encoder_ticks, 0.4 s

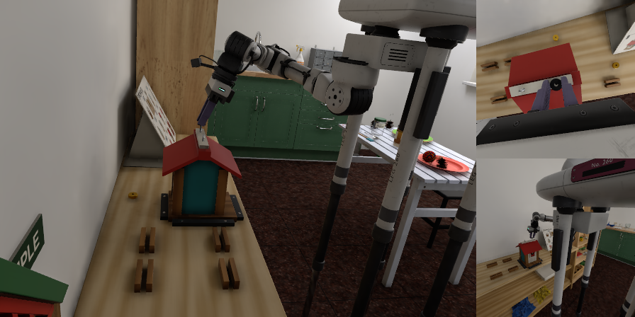R joints 69 97 -74 132 -94 87 65, 663 -13 262, 37 0 -93, -1 -100 -1, 23. Torso joints 681. Base. Camera 772 977 528, -21 -91 -35, -98 18 11
2837,3152,1207,3553,982,3041,2787,23,681,0,0,2048

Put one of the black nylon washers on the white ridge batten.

2838,3148,1196,3558,971,3036,2790,0,681,0,0,2048
